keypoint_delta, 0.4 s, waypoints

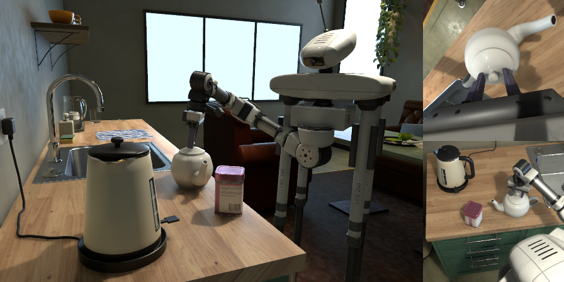R -67 242 1089, -14 99 1, -13 0 -99, 37. Camera 400, 0 21 98, 100 -2 0

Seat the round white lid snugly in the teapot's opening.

R500452500
